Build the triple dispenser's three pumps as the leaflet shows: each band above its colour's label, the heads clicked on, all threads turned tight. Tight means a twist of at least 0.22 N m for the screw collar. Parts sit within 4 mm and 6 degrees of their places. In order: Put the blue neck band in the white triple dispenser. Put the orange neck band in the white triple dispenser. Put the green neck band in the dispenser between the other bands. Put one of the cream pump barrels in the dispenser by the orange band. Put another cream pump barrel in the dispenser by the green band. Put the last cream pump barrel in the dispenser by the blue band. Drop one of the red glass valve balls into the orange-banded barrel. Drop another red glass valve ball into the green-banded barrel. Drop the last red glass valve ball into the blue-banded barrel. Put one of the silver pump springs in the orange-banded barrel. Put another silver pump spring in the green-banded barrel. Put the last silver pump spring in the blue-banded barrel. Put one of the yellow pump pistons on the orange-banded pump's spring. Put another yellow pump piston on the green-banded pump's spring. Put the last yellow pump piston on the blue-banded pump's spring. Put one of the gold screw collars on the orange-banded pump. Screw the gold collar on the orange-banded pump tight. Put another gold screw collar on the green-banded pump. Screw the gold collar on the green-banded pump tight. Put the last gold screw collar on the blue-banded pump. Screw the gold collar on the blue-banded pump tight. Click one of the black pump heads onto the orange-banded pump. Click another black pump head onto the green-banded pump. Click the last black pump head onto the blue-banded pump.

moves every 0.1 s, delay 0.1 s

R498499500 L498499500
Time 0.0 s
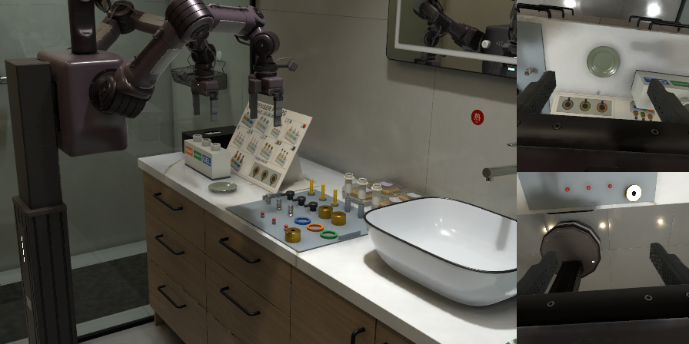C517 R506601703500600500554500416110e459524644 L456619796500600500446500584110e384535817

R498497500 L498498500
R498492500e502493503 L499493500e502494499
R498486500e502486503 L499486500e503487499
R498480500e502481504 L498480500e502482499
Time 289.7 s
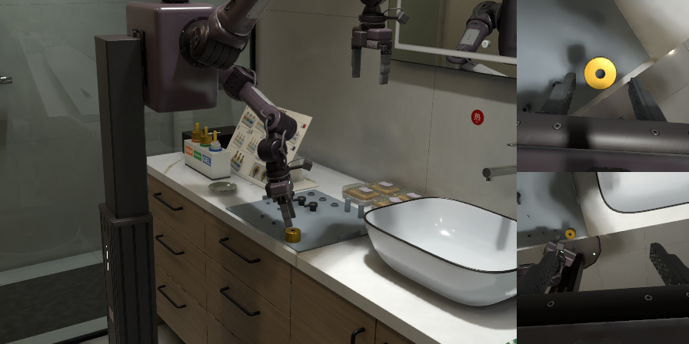C517 R572565664500600500543500410110e517489612 L525671687525597496483500401063e485583759

L503507501
L506516501
L504519501
L501519501500500499478
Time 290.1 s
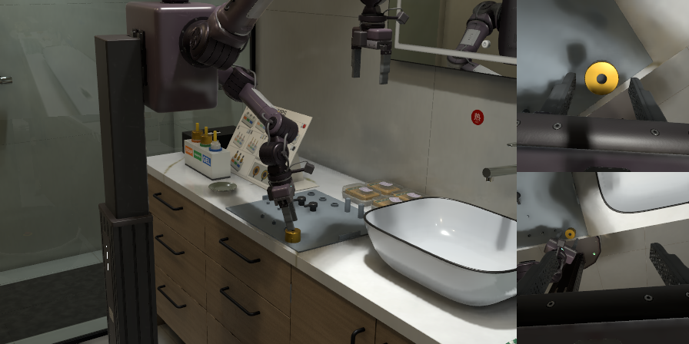C517 R572566664500600500543500410110e517489612 L526675687525597496483500401063e485584758

L499514501
L498509501
hold
hold
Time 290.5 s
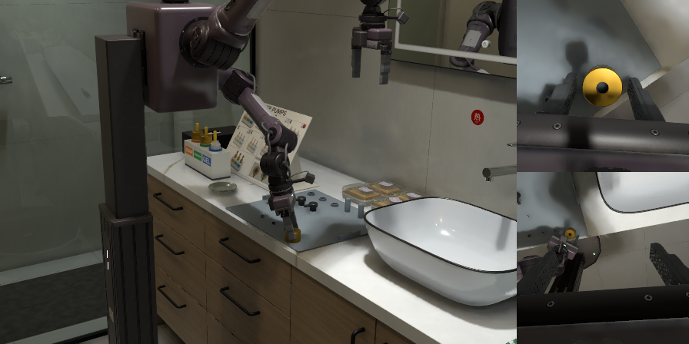C517 R572566664500600500543500410110e517489612 L527682687526597496483500401046e484585756

hold
hold
L499499500500500500495
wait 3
L498489502500499500500
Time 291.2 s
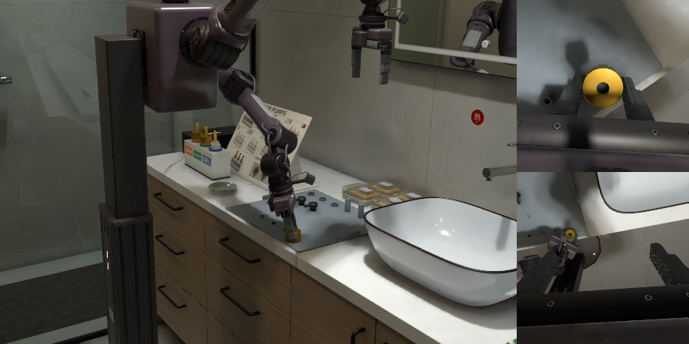C517 R572566664500600500543500410110e517489612 L527682687526597496483500401045e484585756

L497478505500498500500
L492477517500495500500
L486480530500492500500
L482484541500490500500
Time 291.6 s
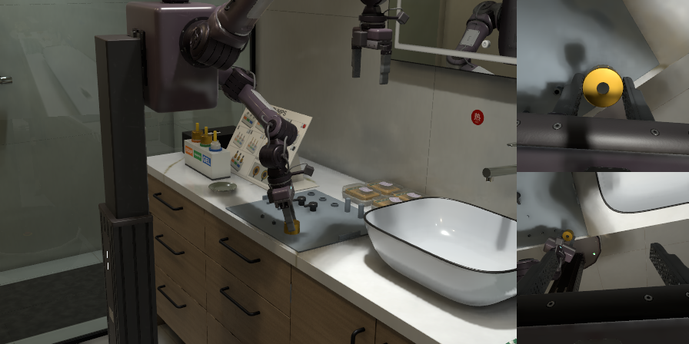C517 R572566664500600500543500410110e517489612 L525675690526597497487500401045e484584761

L480486547500490500500
L479487550500490500500
L479487550500490500500
L479487549501490500500
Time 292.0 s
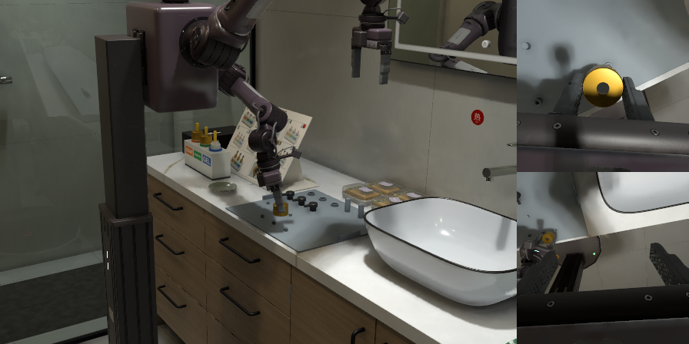C517 R572566665500600500543500410110e517489612 L517668713526596501505499400045e474581785

L478488548501490500500
L478488549500490501500
L479487550500490500500e468481535
L479487549500490500500
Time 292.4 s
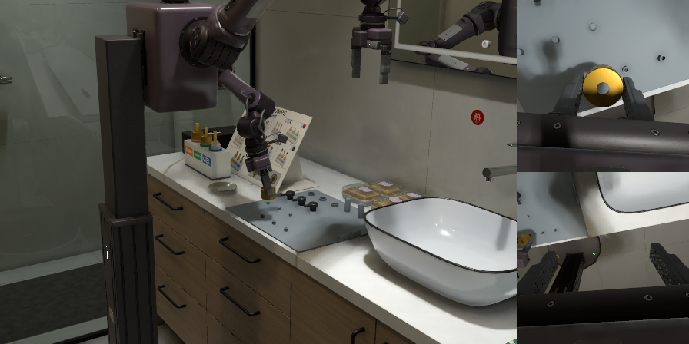C517 R572566664500600500543500410110e517489612 L509663732526597505518500402045e465577797

L478488548500490500500
L479487549500490500500
L479487549500490500500
L478487549500490500500
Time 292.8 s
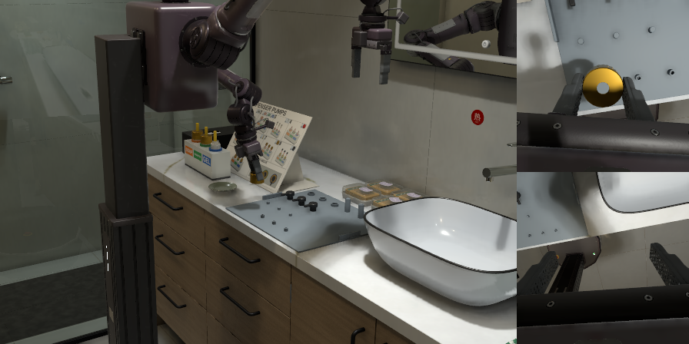C517 R572566664500600500543500410110e517489612 L500657754525596508533500406045e447568811

L478487549500490500500
L478487549500490500500
L479487549501490500500
L479487548501490500500
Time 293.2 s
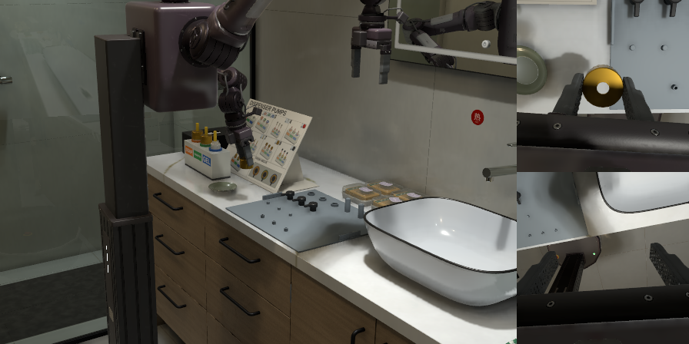C517 R572565665500600500543500410110e517489612 L490651779523596512549500413045e419555818

L479487548500490500500
L478487549500490500500
L478487549500490500500
L479487548500490500500
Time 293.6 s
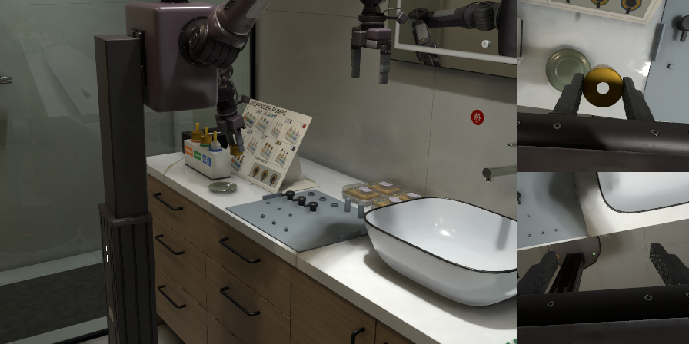C517 R572565665500600500543500410110e517489612 L481645801521596516562500421045e401546816

L479487549500490500500
L479487548500490501500
L479487548501489500500
L479487546501490500500
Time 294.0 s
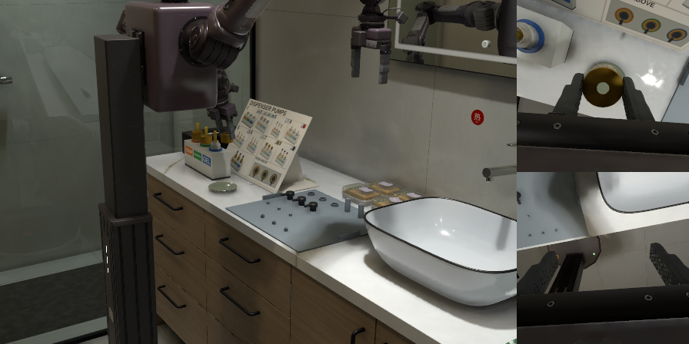C517 R571565665500600500543500410110e517489612 L472640823518597519573500432045e391540812

L480487543500491500500
L484490533500493500500e494500498
L489493522501495500500e497503500
L495496511
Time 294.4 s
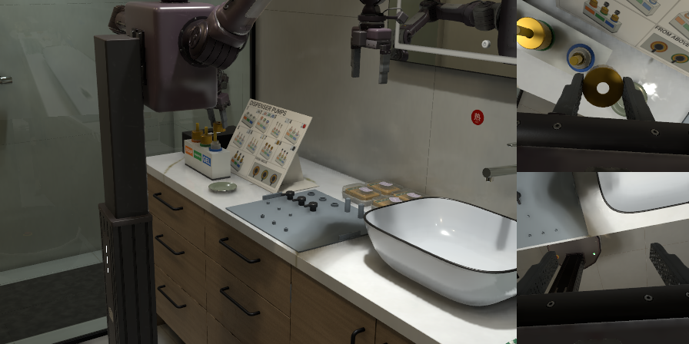C517 R571565665500600500543500410110e517489612 L465636839516597521581499441045e387539810

hold
hold
L500499498500500500500
L499499500
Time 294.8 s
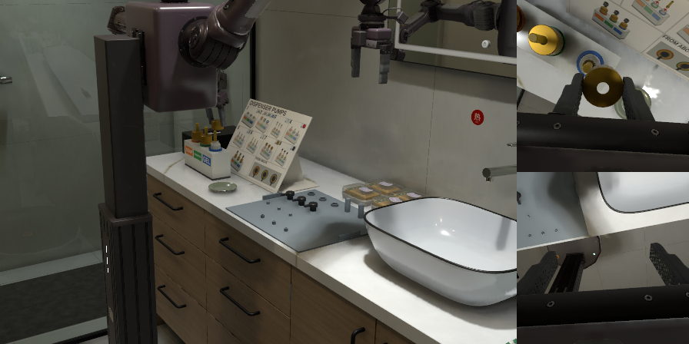C517 R572565665500600500543500410110e517489612 L464635842515596522582500443045e387539809

L495501507
L492504514
L493510513
L496516509
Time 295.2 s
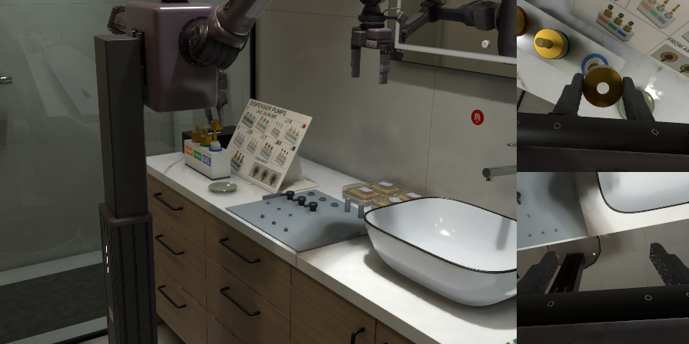C517 R571565665500600500543500410110e517489612 L462636847515597521582500443045e387539810

L498517504
L499516500
L500513499
L499511498
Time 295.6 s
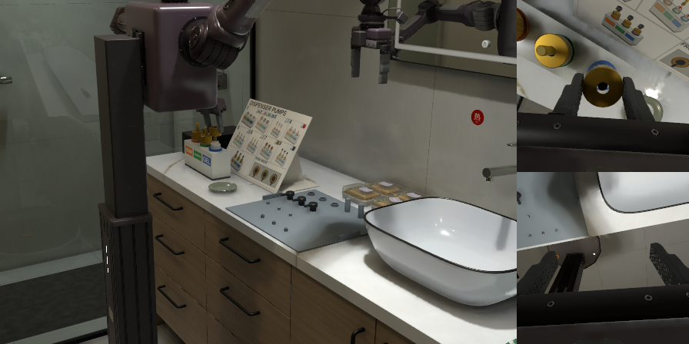C517 R572565665500600500543500410110e517489612 L461644849515597521582500443045e390540811

L499513498
L499516499
L499514499
L500510499
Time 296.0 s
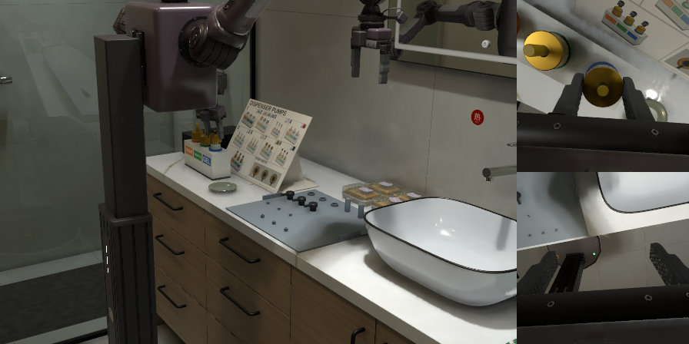C517 R571565665500600500543500410110e517489612 L461651849515597521582500443045e392542812

L500504498
hold
hold
hold
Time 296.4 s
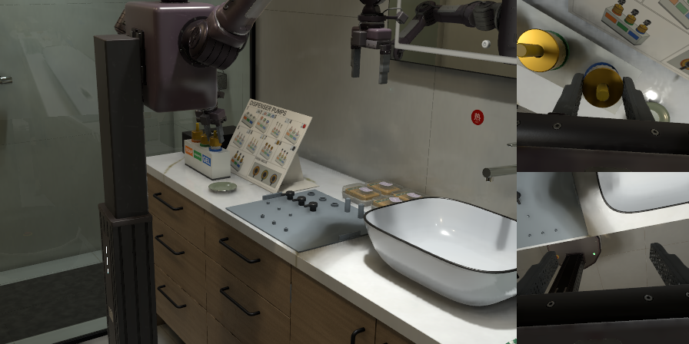C517 R571565665500600500543500410110e518489612 L461652848516596522582500443045e393542813

L499502499500500501512
hold
hold
L499502499499500500500
hold
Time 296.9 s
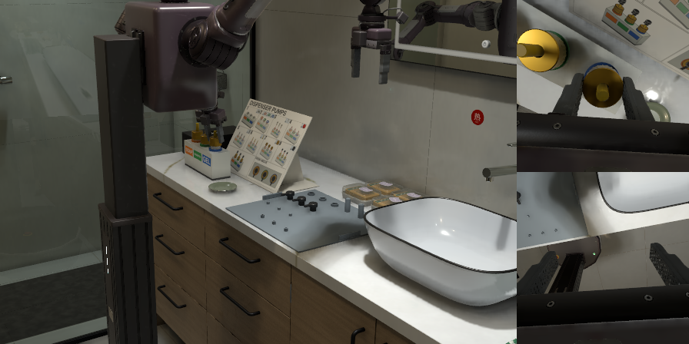C517 R571565665500600500543500410110e518489612 L461653848515597522582500443054e393542813

hold
L499498498499500501500
L498498498496500503500
L499499498492500506500
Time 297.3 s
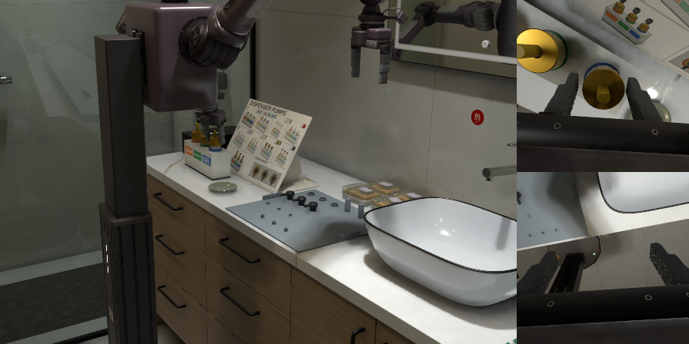C517 R571565665500600500543500410110e517489612 L461653848514597520582500443057e393542813

L500499498488500508500
L500499498488500508500
L499499498491500506500
L498499497495500504500
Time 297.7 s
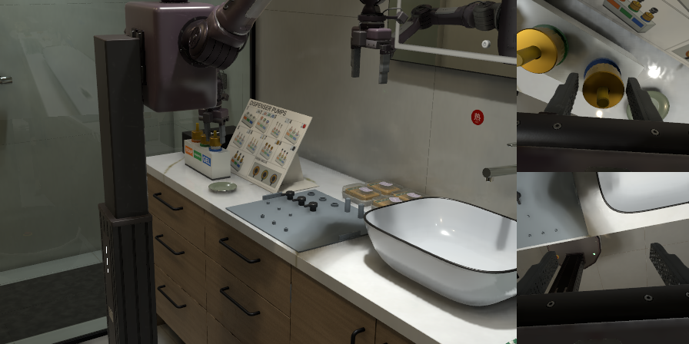C517 R572565665500600500543500410110e517489612 L461653848503600503582500443057e403546816

L499498498498500502500
hold
hold
hold
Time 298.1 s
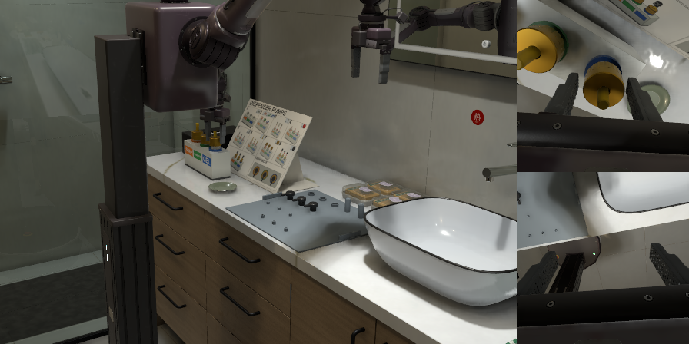C517 R571565665500600500543500410110e517489612 L461653848500600500582500443057e404547817

hold
hold
L500499498
L500499497
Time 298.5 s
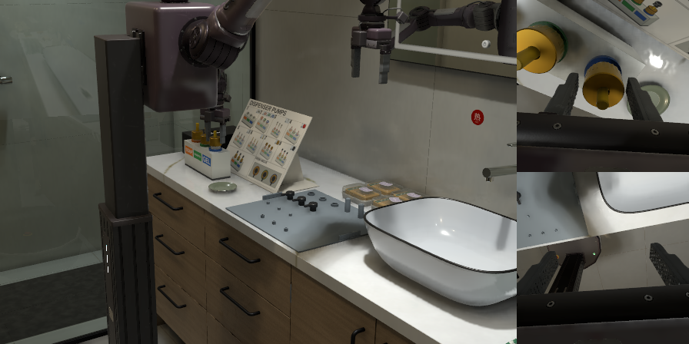C517 R572565665500600500543500410110e517489612 L461653848500600500582500443057e404547817

hold
hold
hold
L500499499500479500500
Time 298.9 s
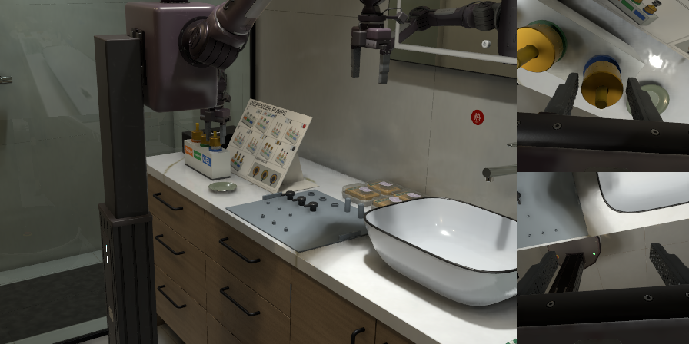C517 R571565665500600500543500410110e517489612 L461653848500600500582500443057e404547817

L500499499500457500500
L499499498500450500500
L499499498500450500500
L499498499500450500500
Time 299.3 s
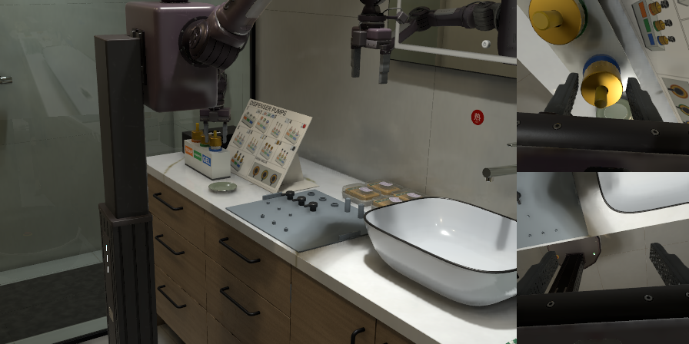C517 R571565665500600500543500410110e517489612 L461653848500600500600500510057e404547817

L499499499500450500500
L500499499500450500500
L500499498500450500500e504499502
L499499498500451500500
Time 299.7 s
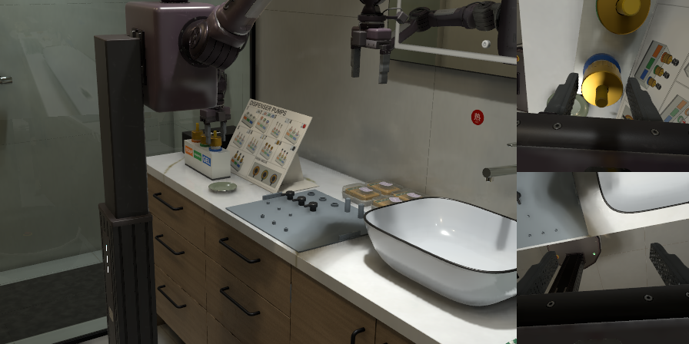C517 R571565665500600500543500410110e517488612 L461653848500600500565500576057e404547817

L500498499500450500500
L499499499500450500500
L499499499500450500500
L499499499500450500500
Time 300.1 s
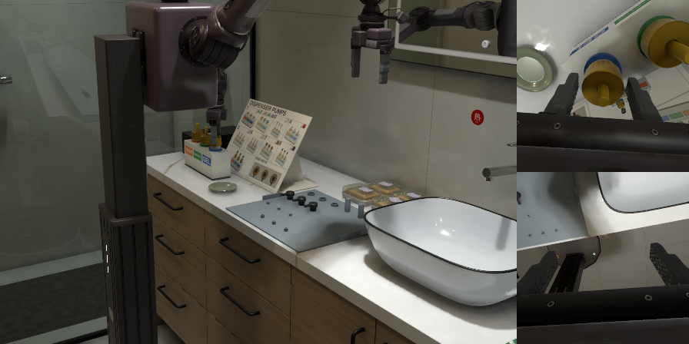C517 R571565665500600500543500410110e517488612 L461653848500600500494500600057e404547817

L500499498500450500500
L500499498500450500500
L499499498500450500500
L499499499500451500500
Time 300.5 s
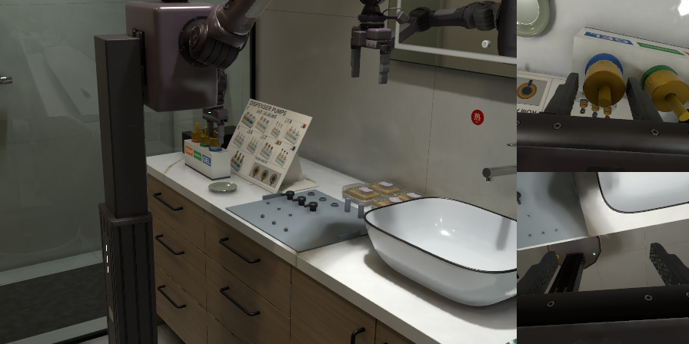C517 R571565665500600500543500410110e517488612 L461653848500600500427500568057e404548816

L499499499500451500500
L500499499500450500500
L500499499500453500500
L500499498500471500500
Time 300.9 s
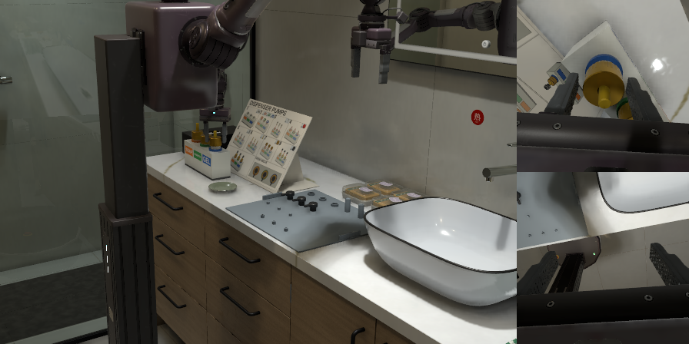C517 R571565665500600500543500410110e517488612 L461653848500600500400500500057e404548816

hold
hold
L499499499500500500484
hold
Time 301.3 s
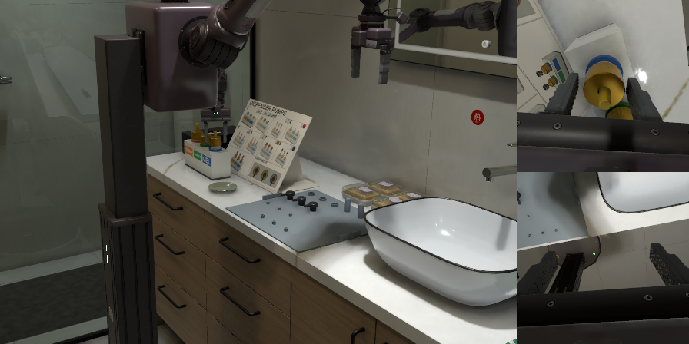C517 R571565665500600500543500410110e517488612 L461653848500600500400500492057e404548816

hold
hold
hold
hold
L500499499501504499494
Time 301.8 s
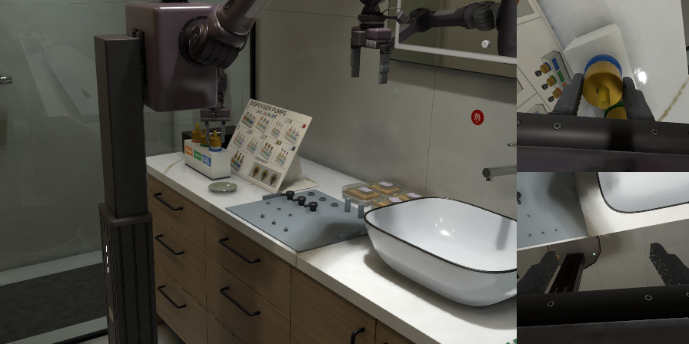C517 R571565665500600500543500410110e517488612 L461653848500600500400500492045e404548816

L500499499501523499500
L500499499500542500500
L500499499500550500500e504498502
L500499499500552499500
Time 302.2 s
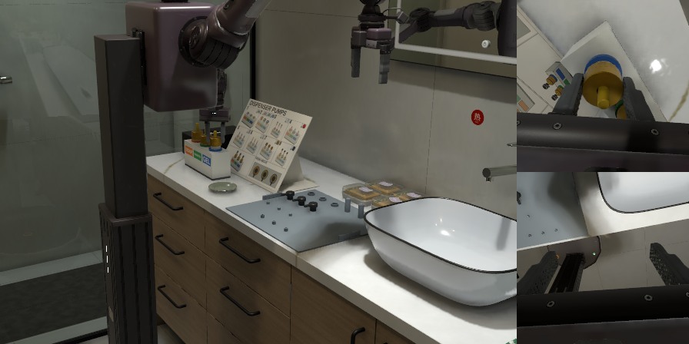C517 R571565665500600500543500410110e517488612 L461653848500600500403500525045e404548816

L501499499500553500500
L501499499500552500500
L501499499500552499500
L501499498500552499500
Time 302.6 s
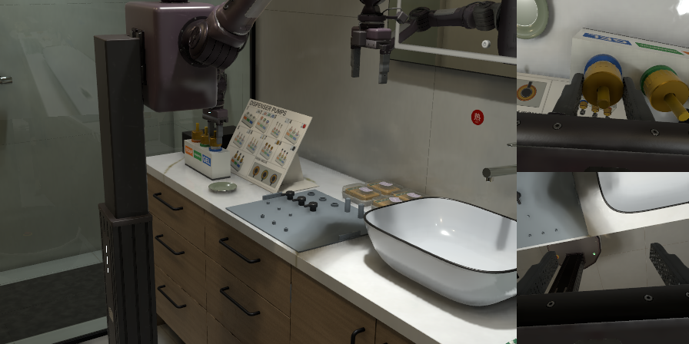C517 R571565665500600500543500410110e517489612 L461653848500600500459500591045e404548817

L500499498500552500500
L501499498500553500500
L501499498500553499500
L501499498500552500500
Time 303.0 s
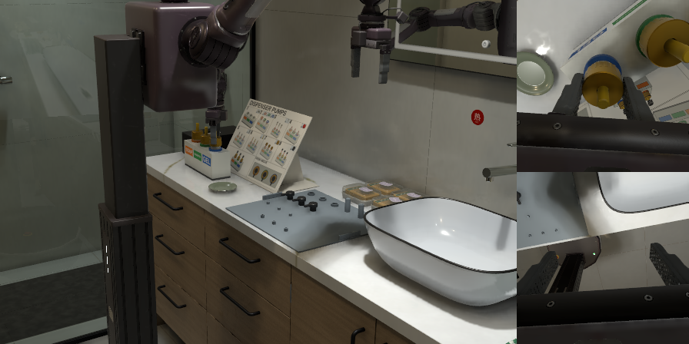C517 R571565665500600500543500410110e517489612 L461653848500600500537500593045e404547817

L500499498500552500500
L501499498500552500500
L501499498500552500500
L500499498500552500500
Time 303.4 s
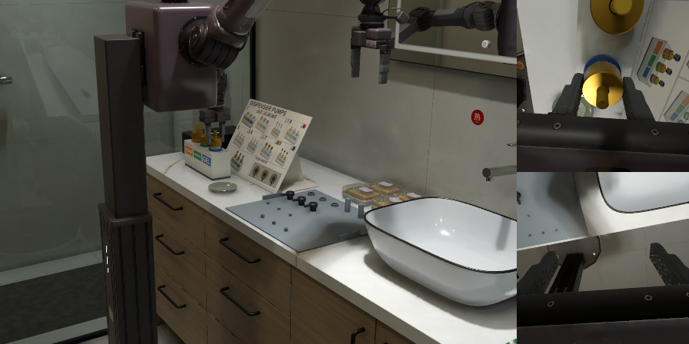C517 R571565665500600500543500410110e517489612 L461653848500600500592500538045e404547817

L500499498500553500500e504499502
L500499498500553500500
L500499498500552500500
L500499498500552500500
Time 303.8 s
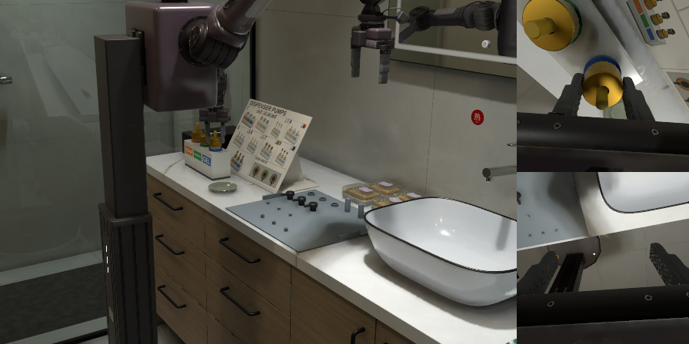C517 R571565665500600500543500410110e517488612 L461654848500600500592500460045e404547817

L500499498500552500500
L500499498500552500500
L500499498500552500500
L500499498500553500500
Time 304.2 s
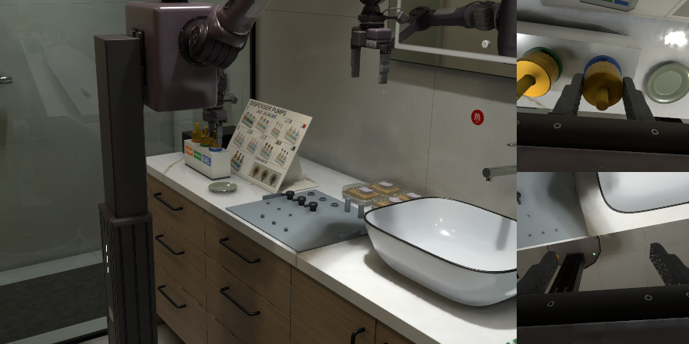C517 R571565665500600500543500410110e517488612 L461654848500600500545500411045e404547817

L500499498500553500500
L500499498500552500500
L500499498500552500500e504498502
L500499499501549500500
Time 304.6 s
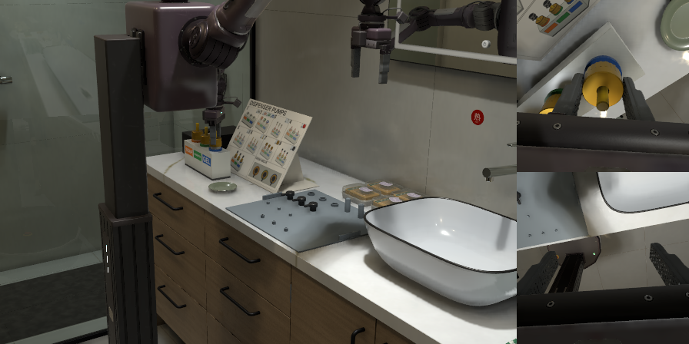C517 R571565665500600500543500410110e517488612 L461654848500600500467500406045e404547817

L500499499501530500500
L500499499500510500500
hold
hold
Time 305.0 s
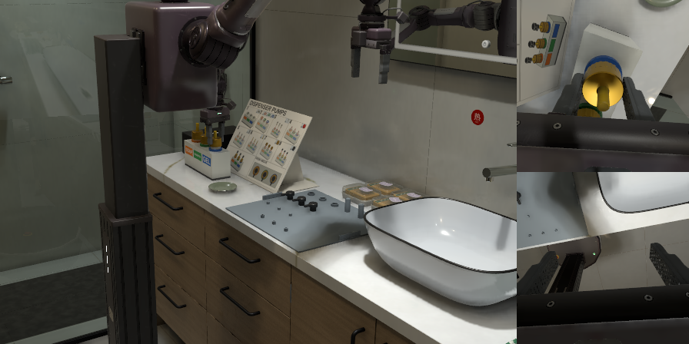C517 R571565665500600500543500410110e517489612 L461654848500600500428500431045e405546817

L500499499500500500510
L500499499501500500507
hold
hold
hold
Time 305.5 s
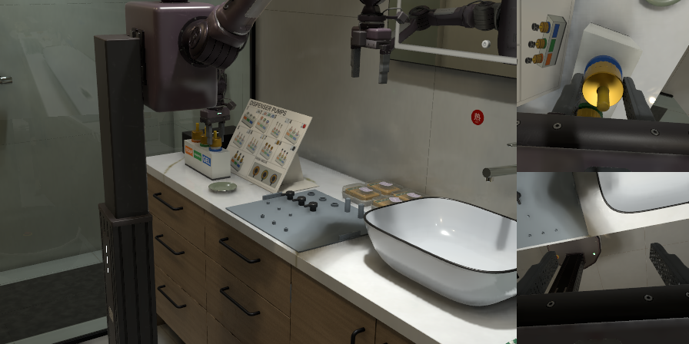C517 R571565665500600500543500410110e517489612 L461654848500600500428500431052e405546817

L499499498
L499499498500496500500
L499499498500478500500
L499499499500458500500
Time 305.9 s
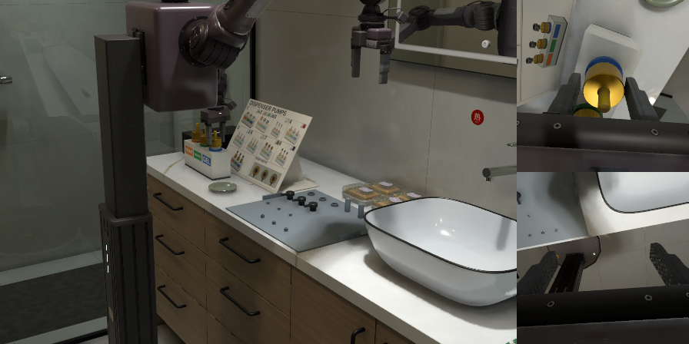C517 R571565665500600500543500410110e517488612 L461654848500600500429500429052e405546817

L499499499500450500500
L500499499500448500500
L499499499500448500500
L499499498500448499500
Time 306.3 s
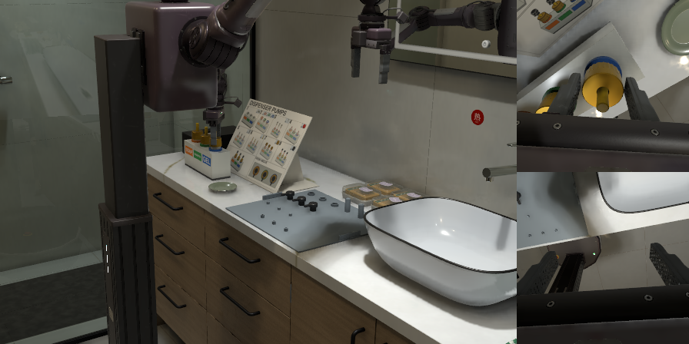C517 R571565665500600500543500410110e517489612 L461654848500600500502500400052e405547817

L499498498500448499500
L499498499500448500500
L500499499500448500500
L500500498500448500500
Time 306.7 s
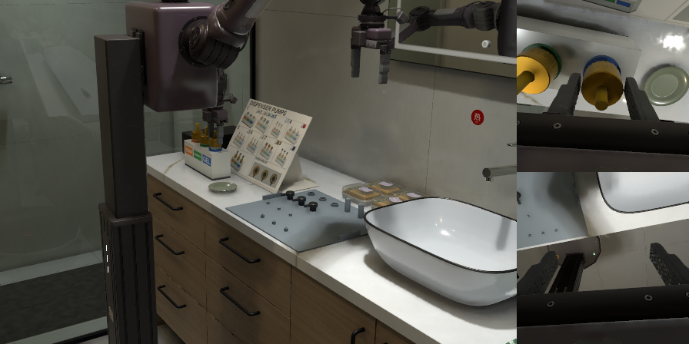C517 R571565665500600500543500410110e517488612 L461654848501600500566499425052e404547817

L500499499500448500500
L499499499500448500500e504500502
L500499499500448500500
L500498498500448500500
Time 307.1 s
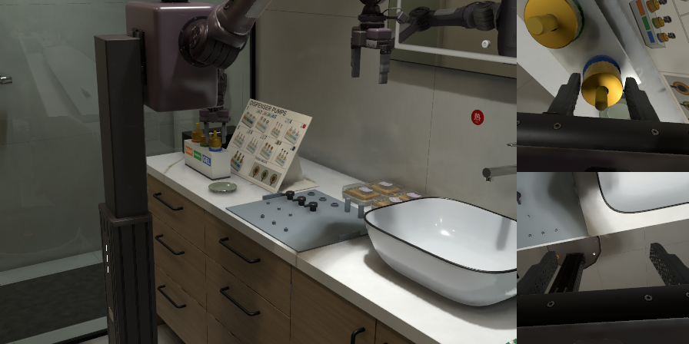C517 R572565665500600500543500410110e517488612 L461654848500600500600500495052e404547817

L499499498500448501500
L499499499500448500500
L500499499500448500500
L499499499500448500500
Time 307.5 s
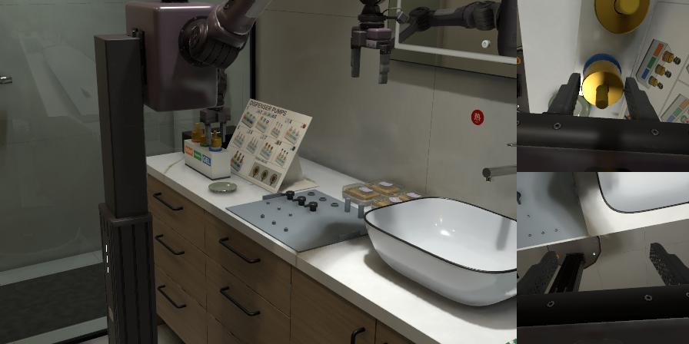C517 R571565665500600500543500410110e517488612 L461654848500600500566500575052e404548817

L500499499500448500500
L499499498500448500500
L500498498500448500500
L499499499500448500500
